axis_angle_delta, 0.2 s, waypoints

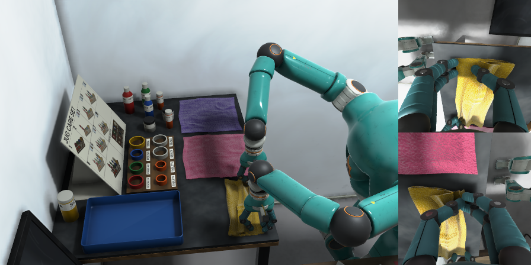R 487 -90 17, 0 1 -100, -100 6 1, 0, tips 0 -8 142, 12 3 143, -12 -2 144. L 522 109 22, -2 0 -100, 100 -8 -2, 23, tips 0 21 145, 12 -20 147, -12 -20 147. Base. Camera 828 978 1110, -12 -78 -61, -99 17 -3

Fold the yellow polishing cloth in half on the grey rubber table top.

right position: 0.0 0.0 0.0; rotation: -0.78 0.62 0.08 0.1; thumb: 0.0 2.5 -1.6; index: 0.0 -1.5 -0.8; middle: 0.0 -2.0 -1.2
left position: -0.1 -0.1 -0.3; rotation: -0.27 -0.89 0.37 1.3; gripper: 2.3; thumb: 0.0 0.0 0.0; index: 0.0 0.0 0.0; middle: 0.0 0.0 0.0
base: 0.0 0.0 0.0
